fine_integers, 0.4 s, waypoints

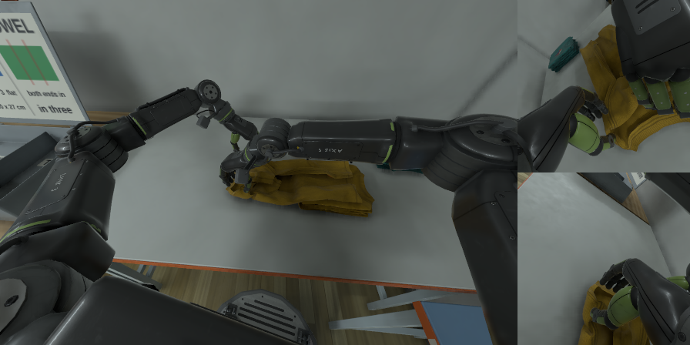R 395 173 49, 0 -2 -100, 21 98 -2, 44, tips 15 17 124, 21 76 125, 4 76 125, -13 77 122, -27 79 109. L 533 189 57, 0 -1 -100, -14 99 -1, 36, tips 15 -21 124, 21 -72 125, 4 -73 125, -13 -73 122, -28 -74 109. Base. Camera 99 24 459, 65 18 -73, 27 -96 0
39535,17280,4949,-3395,-31217,254,4399,1497,1725,12429,2074,7612,12537,408,7637,12530,-1291,7661,12194,-2741,7906,10887,53343,18861,5692,2223,-31331,170,3633,1480,-2113,12395,2118,-7230,12517,390,-7262,12543,-1250,-7269,12152,-2759,-7450,10902,0,0,0

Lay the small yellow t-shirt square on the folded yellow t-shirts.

39643,17276,1929,-3400,-31228,243,4382,1505,1708,12430,2071,7618,12535,411,7644,12526,-1288,7667,12190,-2747,7921,10886,52988,18875,2520,2233,-31329,173,3644,1494,-2097,12394,2114,-7237,12515,394,-7269,12540,-1247,-7276,12149,-2754,-7469,10902,-1,-4,-2
